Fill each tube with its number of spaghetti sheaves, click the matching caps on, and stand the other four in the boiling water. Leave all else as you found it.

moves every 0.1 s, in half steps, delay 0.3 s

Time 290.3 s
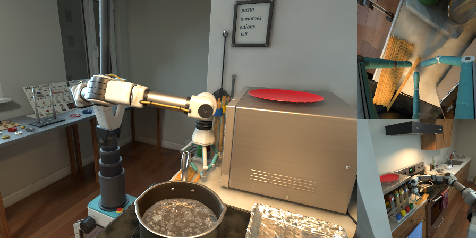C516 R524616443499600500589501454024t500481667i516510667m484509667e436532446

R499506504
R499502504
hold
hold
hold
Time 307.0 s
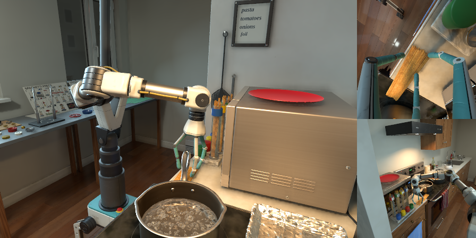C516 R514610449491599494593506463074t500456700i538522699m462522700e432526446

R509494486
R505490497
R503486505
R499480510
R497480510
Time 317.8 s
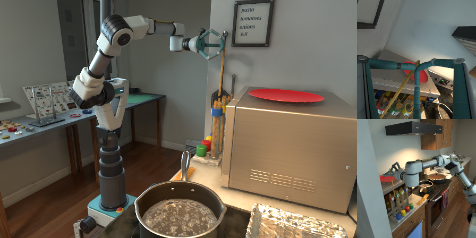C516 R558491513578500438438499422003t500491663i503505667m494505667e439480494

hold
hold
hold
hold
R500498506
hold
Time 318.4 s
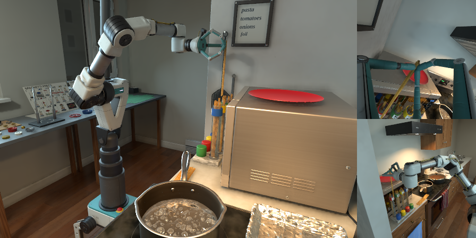C516 R558490513578499438438499422003t500491663i503505667m494505667e440480494

hold
hold
hold
R508498496
R518498491498502499500
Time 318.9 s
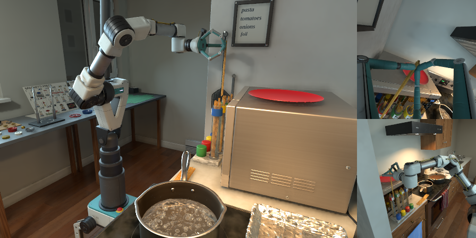C516 R558490513578499438438499422003t500491663i503505667m494505667e440480494

R528498486
R533498483
R532500485498500499500
R528504486
R519514493
R509524499e508508500
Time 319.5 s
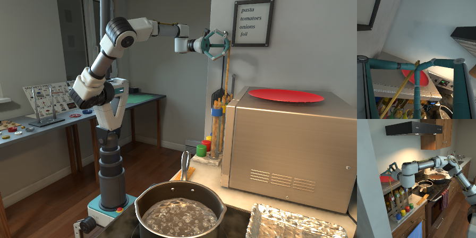C516 R563490510578498437437499422003t500491663i503505667m494505667e442482494

R498540506
R494554506
R494578506
R496598505
R496618505
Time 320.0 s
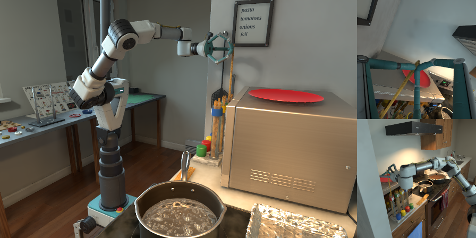C516 R565496509578498438437498422003t500491663i503505667m494505667e444484494

R499626504
R497632503
R499630504
R499618504
R499600504501500498500e539542508
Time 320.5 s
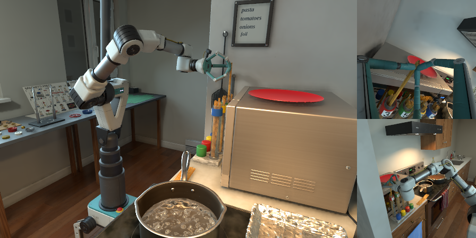C516 R565520509578498438438498422003t500491663i503505667m494505667e450490493

R497572503500500494500e529528513
R497544501501500490500e519514519
R497522501
hold
hold
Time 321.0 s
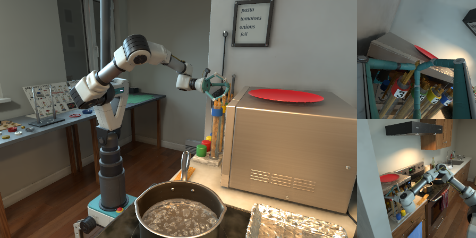C516 R565539509578496438438500422003t500491663i503505667m494505667e457497495

hold
R499496504
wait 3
R499496502
hold
hold
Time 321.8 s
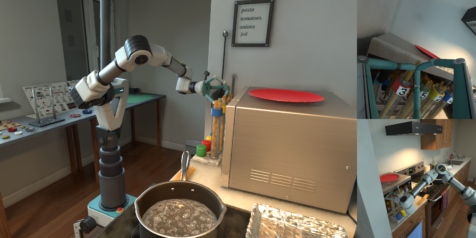C516 R565540509578495438438502422003t500491663i503505667m494505667e458497496

R497496503499500497500t500506501i491491495m509492496
R494496506t500492519i505499514m496500514
R486492512t500474532i523510526m480510526
R475490519499500502500t500472527i529514524m473514525
R459488531499498504500t500482513i526515516m476514516
R439490540497494510500t500491504m487507506
R418500541496486520500t500495502i505503502m495503502
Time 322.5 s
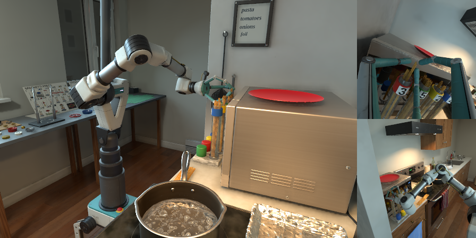C516 R563539510578494438438502422048t500466695i524514693m475515693e457497496

R401508536492478531500
R390524524489470541500
R385536512487466548500
R384546504488464551500e398466410
R384550497488464553500e389474405
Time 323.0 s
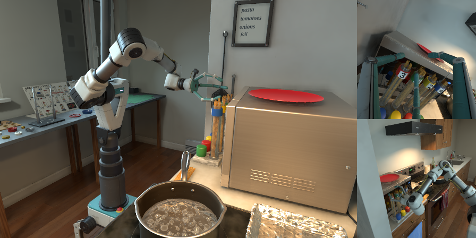C516 R548541517584504447447490416074t500456699i537522700m462522699e448489491

R385552493488462553500e382486400
R388554488487462555500
R393556481487462555500
R397558474487462555500
R401562467487462555500
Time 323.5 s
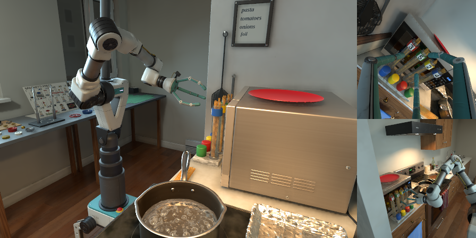C516 R525553517589532468478468408074t500456699i537522700m462522699e426484472

R408564459490462553500
R421564446490462553500e383576405
R432564435490462553500
R449564421488460553500
R465564411487460555500
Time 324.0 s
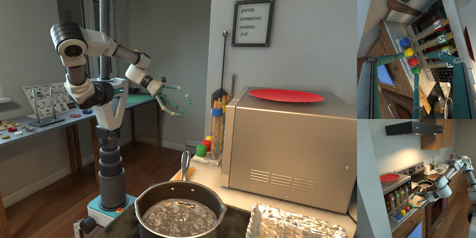C516 R504568510578562486517459411074t500456699i537522700m462522699e402493451

R487562402487460555500
R503558396487460555500
R521552391486460552500e527544481
R534550391486460552500e554526494
R547544391486460552500e582512507
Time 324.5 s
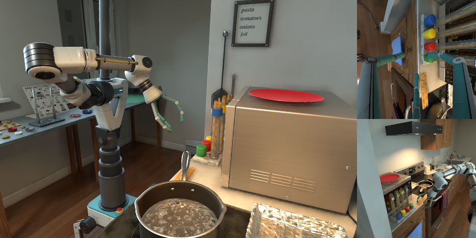C516 R496583492552586498554465424074t500456699i537522700m462522699e391509439

R556542394486462552500e606508516
R563540398486462552500
R566540403486464550500e636532528
R562538415488466545500
R558536428489472536500
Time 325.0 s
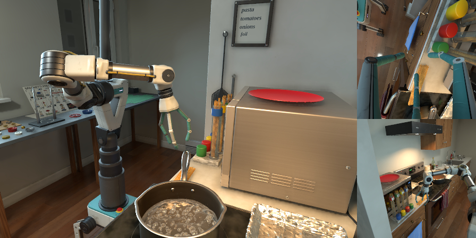C516 R503593470517599499582485445074t500456699i537522700m462522699e408513441

R544530447492480525500
R530526463493488515500e559532518
R518522476e534536504
R514516483e520534498
R507508492
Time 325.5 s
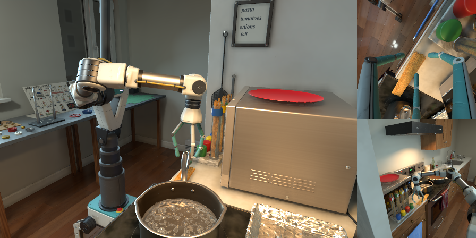C516 R513601455492600494592505462074t500456699i537522700m462522699e430519447

hold
hold
hold
R494506505
R489514507500498500500
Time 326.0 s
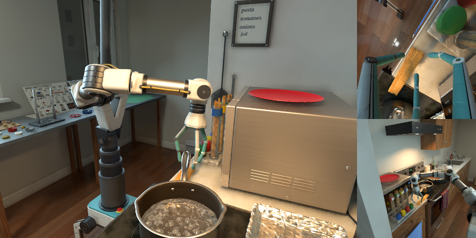C516 R514603453492599493593505462074t500456699i537522700m462522699e432523447

R483520507
R483520507
R487520507
R492520504
R494514498
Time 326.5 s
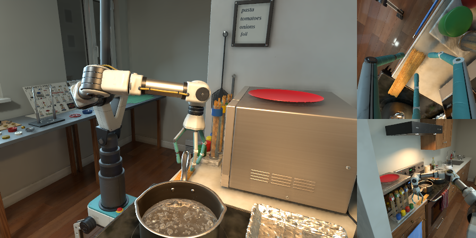C516 R513606453492599493593505463074t500456699i537522700m462522699e430524445

R494508492
R494500486
R495498482
R500498479
R505498478
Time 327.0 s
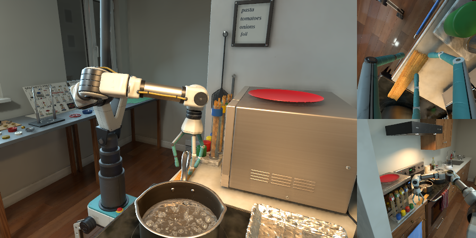C516 R511609452492599493593505463074t500456699i537522700m462522699e429525444

R509496478
R511496478
R511496478
R510496482
R507492492
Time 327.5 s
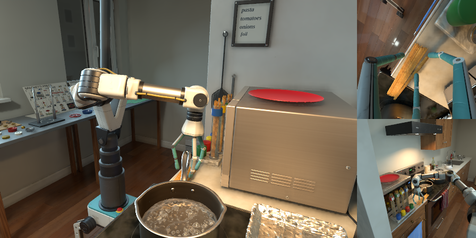C516 R512609447492599493593505463074t500456699i537522700m462522699e430526444

R504488501
R501482509
R499480510
R497482510
hold
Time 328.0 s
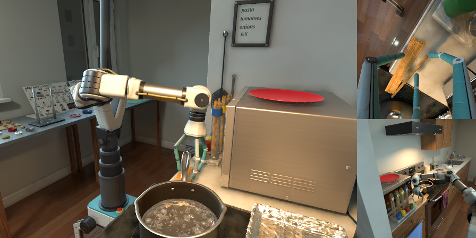C516 R514608445492599493593505463074t500456699i537522700m462522699e431526445

hold
hold
hold
R502502501500502500500t500506489i495497487m505497488
R506508502501502498500t500511475i490494472m510494474
R508514500503504497500t500512472i490494472m510494472
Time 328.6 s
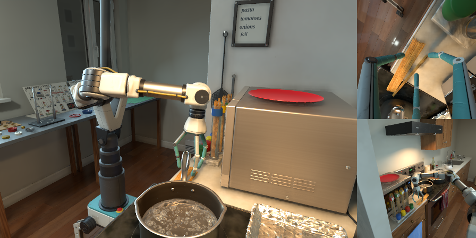C516 R514606446492599493593505463074t500456699i537522700m462522699e431525445

R510516501504504495500t500511482i492495483m508495482
R508514500504504495500t500511493i492495494m508495493
R510514501504504495500t500509499i495497499
R510514503503504497500i495498500m504498500
R510514501503504497500t500502499i497499499m503499499
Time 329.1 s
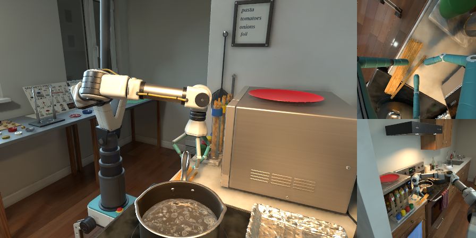C516 R516609445494600495592504461036t500476668i521512668m479512668e431527445

R510514501503504497500t500506497i492496497m507496497
R510514501504504495500t500501500i500499500m501499500e504508499
R510514501504504495500t500498501e504510499
R508514500502504494500t500497501
R508514502502506494500
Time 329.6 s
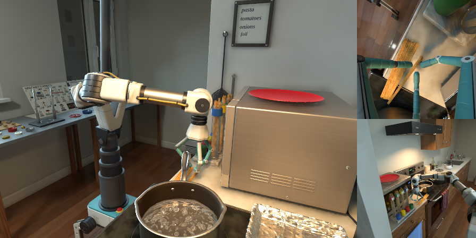C516 R518613445496600498591503459019t500484666i513508666m486508666e432530444

R508516500
R506516502503504497500
R503516503
R501514503
R497512501
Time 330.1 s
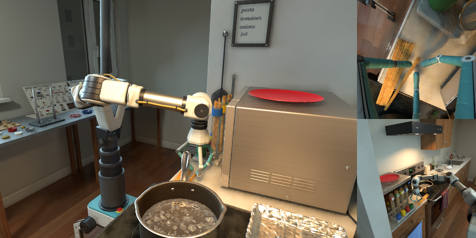C516 R520616445499600499590501456025t500481667i517509667m484509667e432531444

R497508503
hold
hold
hold
Rt500502500i498499500m502499500
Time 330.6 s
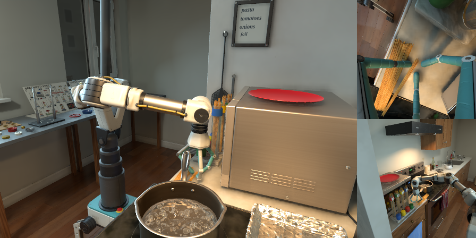C516 R520619445499600500589501455025t500481667i517509667m484509667e432533444

Rt500505500i496498500m504498500
Ri496498500
Rt500504500i496498500m504498500
Rt500504500i496498500m504498500
Rt500499500i496498500m504498500
Rt500499500i496497500m499500500
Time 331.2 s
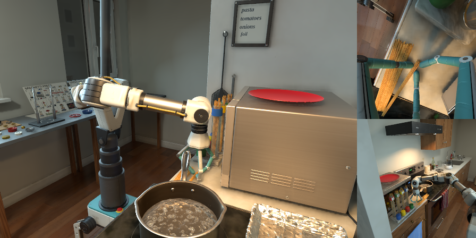C516 R520619445499600500589501455015t500486667i512507667m488507667e432533443

R499498502i496497500
Ri496497500
Ri500499499
Rt500503498i498498497m504498498
Rt500505497i496497496m505497497
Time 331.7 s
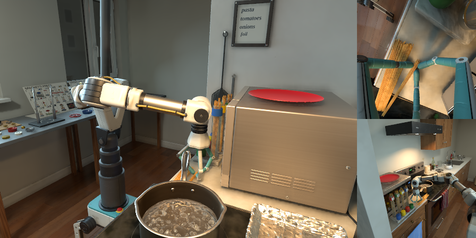C516 R520619445499600500589501455012t500485668i507505668m489507667e432533444

Ri496496498
Rm502498500
Rt500503499i499496499
hold
hold
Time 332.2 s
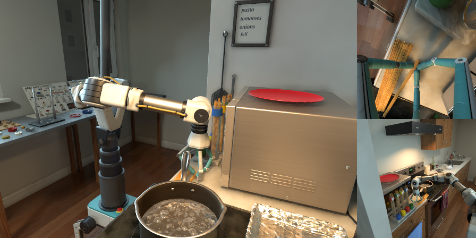C516 R520619445499600500589501455007t500487666i505505667m493505665e432533444

Rt500507496i495494496m504496497
Rt500512493i490491492m509493493
Rt500513493i488490491m510492493
Rt500512494i487490491m511492492
Rt500509496i489491491m511492492
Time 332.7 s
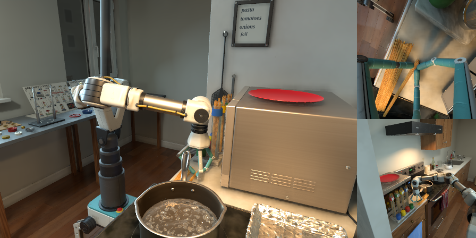C516 R520619445499600500589501455005t500488665i504505666m494505665e432533444

Ri488490490m511491491
Rt500509496
hold
hold
R499496504
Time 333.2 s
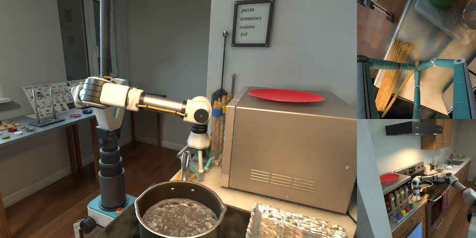C516 R520619445499600500589501455003t500491663i503505667m494506666e432533444

R499494504
R499488504
R499482504
R497472510
R495464515
R495468515
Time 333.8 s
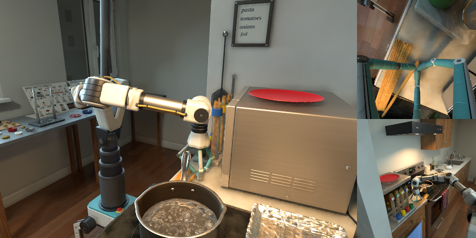C516 R520618445499600500589501455003t500491663i503505667m494506666e432532444

hold
hold
hold
hold
R497486510
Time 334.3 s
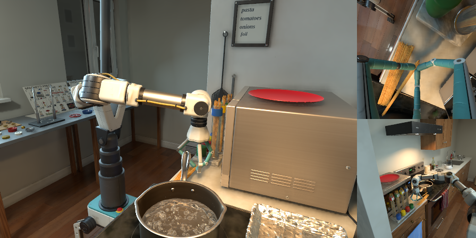C516 R520613447500600500589501455003t500491663i503505667m494506666e431530444

R495474515
R492456525
R489442530499500497500
R484426533501506490500
R480410531502514482500e440462483
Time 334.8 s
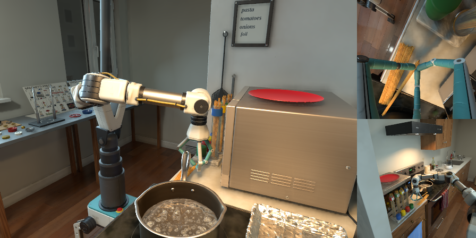C516 R519610449499600500589501455003t500491663i503505667m494506666e430529444

R478390531505524470500e416464474
R478372531508530461500e398460472
R479360533510536453500
R480356536512538449500
R486354540512540449500
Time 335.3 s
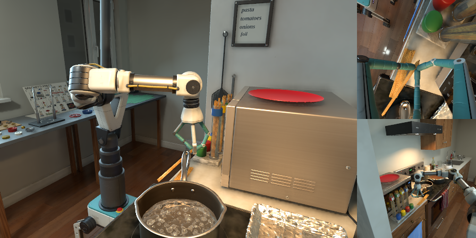C516 R517592454514599501583489446003t500491663i503505667m494506666e418521440

R489356543512540449500
R494356546512540449500e420478496
R497358551512540449500e429476501
R500360559512540447500e441470507
R505364564512540447500e457468512
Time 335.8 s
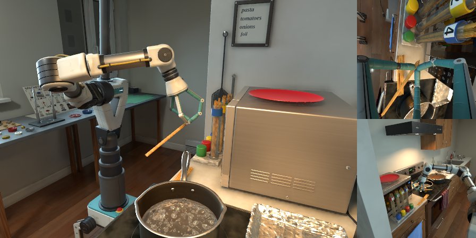C516 R516562462548587500557468424003t500491663i503505667m494506666e398516437

R513368571512538447500e473458519
R522374578512538449500
R531382587512540449500
R540390594512540447500
R553398600510540447500
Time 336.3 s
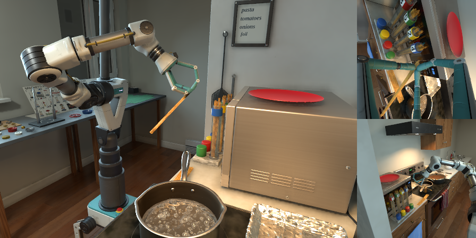C516 R520534473575565489520461410003t500491663i503505667m494506666e390507440

R560406603510540447500e567402586
R570414606510540447500e588400607
R578418606512542447500e603404626
R584424606512542447500
R592428602512540447500
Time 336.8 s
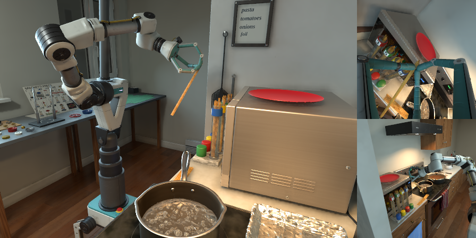C516 R531512491588537469481468407003t500491663i503505667m494506666e401488455

R592434594510538449500
R592440581509536452500
R579452562507530458500
R564464543506522468500
R538478525502514480500
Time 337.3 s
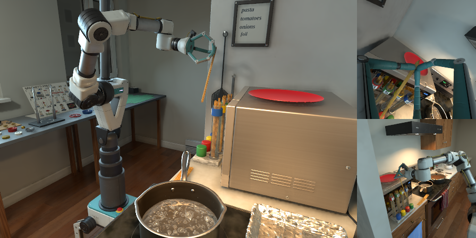C516 R549496509584509447448488416003t500491663i503505667m494506666e426475485

hold
hold
hold
hold
hold
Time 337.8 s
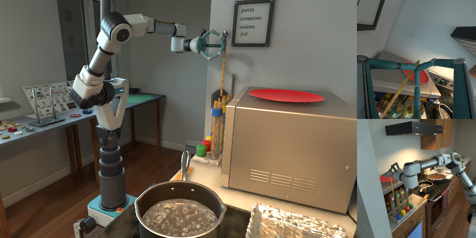C516 R558490514578499438438499422003t500491663i503505667m494506666e436476498

hold
hold
R500498506
hold
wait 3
R508498496499500497500
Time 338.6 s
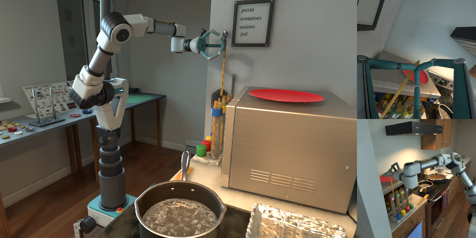C516 R558490514578499438438498422003t500491663i503505667m494506666e437476498

R518498491
R528498484499502497500
R533498483
R534500485
R529502486498500499500
R519514491e513510500
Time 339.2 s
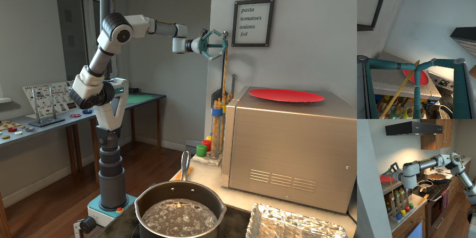C516 R561490512578498438438499422003t500491663i503505667m494506666e439478498

R509524497e508506500
R499540504
R493554508
R491574508
R494590506
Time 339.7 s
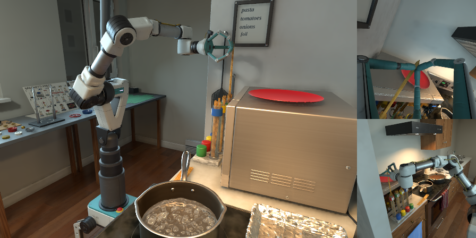C516 R566493509578497438437498422003t500491663i503505667m494506666e441479499

R496602505
R499608504
R499614504
R499614504
R499612504
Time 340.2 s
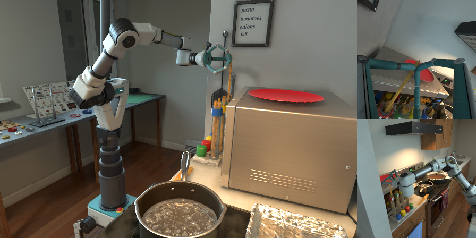C516 R565510510578497438438498422003t500491663i503505667m494506666e446484498

R499606504
R498590506e536536511
R499570504
R499540504
R497518503
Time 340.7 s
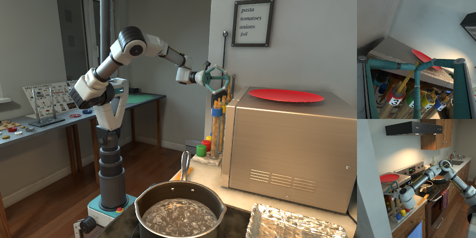C516 R565533510578497438438498422003t500491663i503505667m494506666e454492499

hold
hold
hold
hold
hold
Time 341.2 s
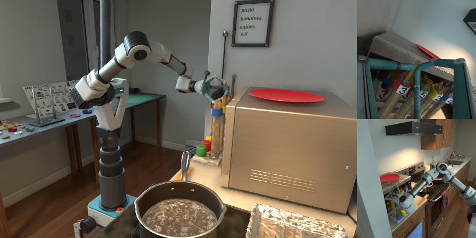C516 R565540510578497438438498422003t500491663i503505667m494506666e456494500

hold
hold
R499498502
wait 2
R497496503t500506501i491491495m509492496
R496494505t500493519i505499514m496500515
R491492510t500474532i523510526m482508525
R483490516t500470528i529514524m475513524
R471488527t500480514i526515516m477513516
